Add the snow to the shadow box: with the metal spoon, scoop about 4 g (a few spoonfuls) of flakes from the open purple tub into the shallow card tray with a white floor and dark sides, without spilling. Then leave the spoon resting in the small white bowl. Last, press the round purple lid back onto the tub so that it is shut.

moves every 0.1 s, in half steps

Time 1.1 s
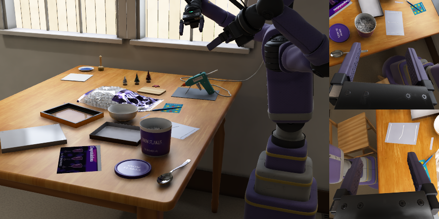C520 R523567643488557419407522530068e578566686 L532554523446559560568488572068e601561504

R503500500 L503498500500500500492
L493526500500490497500
R504498502 L479568498500476493483
L470592497498470491500
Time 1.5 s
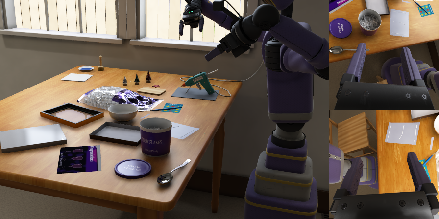C520 R523567643488557419407522530068e578566686 L528565523442561553558486580051e604562505

L469598495499468488492
L471594494499466488500
L474590495497464490495
L476580495497464490500
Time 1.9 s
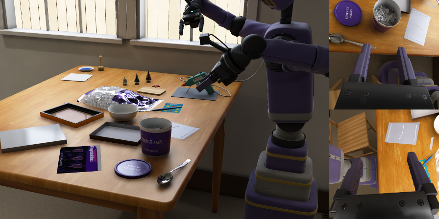C520 R523566643488557419407522530068e578566686 L521586522436567537535482592040e607562506

L479570496499464488497
L482562493498466487500e476470498
L485556494498466487500
L486550495499464488500
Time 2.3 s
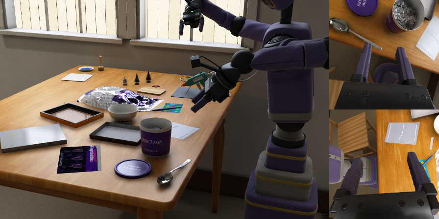C520 R523567643488557419407522530068e578566686 L517598521435573521511481598037e603556506

L489546496497464490497
L490542497497466490500
L492540499500466490500
L492536496500466490500
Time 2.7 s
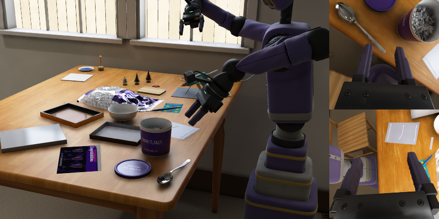C520 R522567643488557419407522530068e578566686 L513610520439579502480482596034e594550506

L494534495499466488500
L495532496499466488500
L495530496497466490497
L496528495497464490497
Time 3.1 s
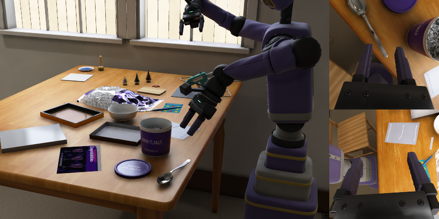C520 R523566643488557419407522530068e578566686 L511617518448584486454486588031e585555504

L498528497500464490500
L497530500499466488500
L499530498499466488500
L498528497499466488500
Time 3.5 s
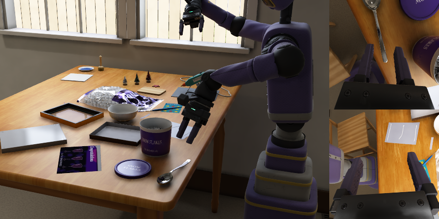C520 R522566643488557419407522530068e578566687 L510624518461588473431492572031e576561504

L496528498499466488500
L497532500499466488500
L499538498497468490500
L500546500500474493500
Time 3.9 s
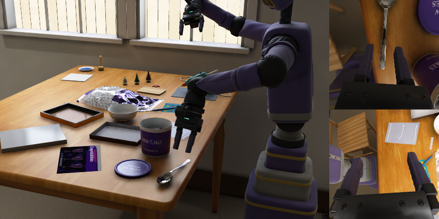C520 R522567643488557419407522530068e578566687 L509633517476590464415499553031e566568506

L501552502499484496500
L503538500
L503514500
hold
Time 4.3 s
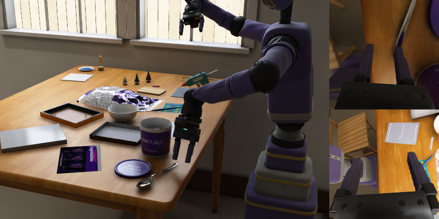C520 R523566643488557419407522530068e578566687 L509640517480591463413500549031e562573508

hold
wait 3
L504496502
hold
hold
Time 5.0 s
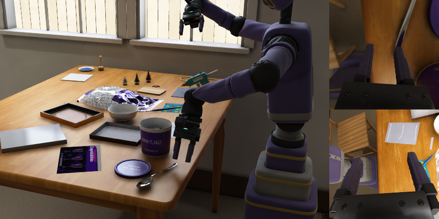C520 R523566643488557419407522530068e578566687 L509639517479591463413500549031e563572508

L499496498
L474494485500506500500
L450492473500512500500
L447498469500512500500
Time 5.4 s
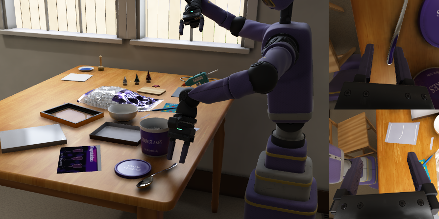C520 R523566643488557419407522530068e578566687 L503639514478591464415500553031e561574509

L457504475500510500500
L476504488500506503500
hold
L503496500
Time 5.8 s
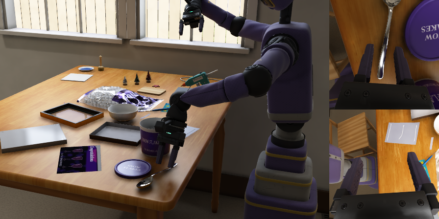C520 R522567643488557419407522530068e578566687 L497640510476591465418500557031e558576510

hold
hold
L500504500
L500508500500502500500
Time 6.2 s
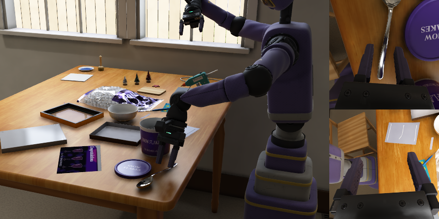C520 R523566643488557419407522530068e578566687 L496640510476591465418500557031e558576510

L500508500
L502508499
L503508500
L502508503
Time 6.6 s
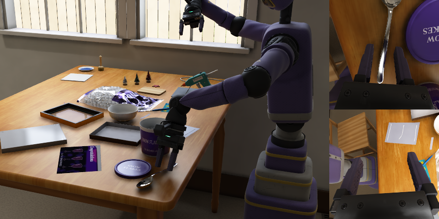C520 R522566643488557419407522530068e578566687 L496643510476591465418500558031e558577511

L504508502
L503506500
L503504500
L503504500
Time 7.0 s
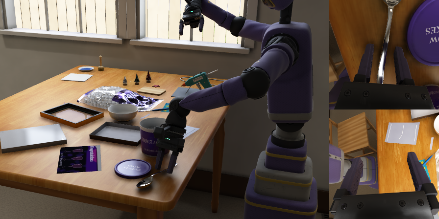C520 R522566643488557419407522530068e578566687 L496644510476591465418500557031e557578511

L503504500
L504504502
L504502502
L504504502
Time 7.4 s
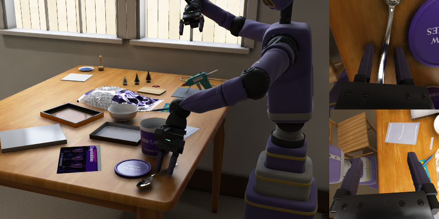C520 R523566643488557419407522530068e578566687 L496645510475590465418500557031e557578511

L504508502
L503498500
hold
hold
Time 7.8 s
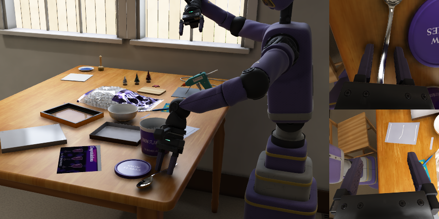C520 R522567643488557419407522530068e578566686 L496645510476591465418500558031e557578511

hold
hold
hold
L502498503500500500469
hold
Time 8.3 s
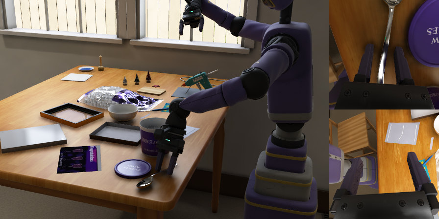C520 R523566643488557419407522530068e578566687 L496645510476591465418500557028e557578511

hold
hold
hold
hold
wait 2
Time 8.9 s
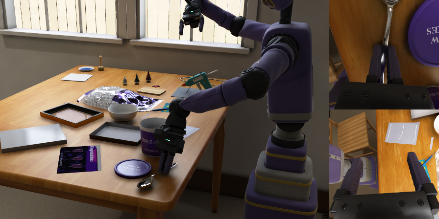C520 R523566643488557419407522530068e578566687 L496645510476591465418500558008e557578511

L510462513502510499500
L517428527503524498500
L521414539505534496500
L526412548505540494500
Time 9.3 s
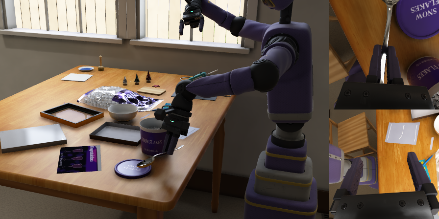C520 R523566643488557419407522530068e578566687 L499630517471592473431500573008e562572508

L529414553506544491500
L533418558506546488500
L537422563508548484500
L540426567507548480500
